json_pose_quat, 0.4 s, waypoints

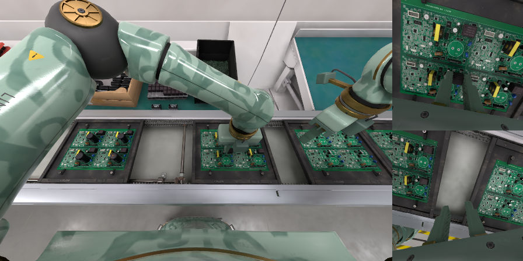R 400 -321 173, 1 0 -100, 47 -88 0, 26. L 403 -119 79, 0 0 -100, 0 -100 0, 18. Base. Head 0 57. Camera 212 0 495, 54 0 -84, 0 -100 0
{"right": {"position": [0.400, -0.321, 0.173], "rotation": [0.001, -0.970, -0.244, -0.004], "gripper": 0.026}, "left": {"position": [0.403, -0.119, 0.079], "rotation": [0.000, -1.000, -0.001, -0.002], "gripper": 0.018}, "base": [0.000, 0.000, 0.000], "head": [0.002, 0.999]}

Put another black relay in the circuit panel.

{"left": {"position": [0.403, -0.118, 0.078], "gripper": 0.010}}
